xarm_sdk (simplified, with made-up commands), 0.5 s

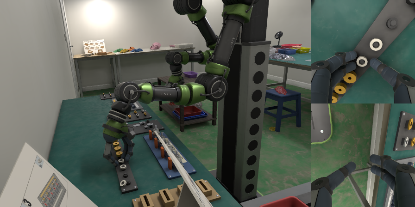R 224 -198 45, 47 7 -88, 87 12 48, 26, tips 0 -22 145, 12 21 147, -12 21 147. L 610 291 18, -4 -3 -100, 88 47 -5, 24, tips 0 21 145, 12 -20 146, -12 -20 146. Base. Camera 707 1006 450, -30 -90 -31, -94 33 -6
right.set_servo_cartesian([224.2, -197.8, 45.0, 151.5, 0.0, 97.8])
right.set_gripper_position(173)
right.move_thumb(0.0, -21.8, 145.3)
right.move_index(11.5, 20.7, 146.8)
right.move_middle(-11.5, 21.1, 146.9)
left.set_servo_cartesian([610.2, 291.1, 17.9, -177.1, 0.1, 118.0])
left.set_gripper_position(162)
left.move_thumb(0.0, 21.0, 145.4)
left.move_index(11.5, -20.2, 146.1)
left.move_middle(-11.5, -20.1, 146.5)
base.move(0.0, 0.0, 0.0)

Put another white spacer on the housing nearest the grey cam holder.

right.set_gripper_position(172)
right.move_index(11.5, 20.4, 146.7)
right.move_middle(-11.5, 20.8, 146.9)
left.set_servo_cartesian([610.3, 291.0, 17.3, -177.0, 0.1, 118.0])
left.set_gripper_position(56)
left.move_thumb(0.0, 12.9, 145.2)
left.move_index(11.5, -13.4, 146.1)
left.move_middle(-11.5, -10.6, 146.5)
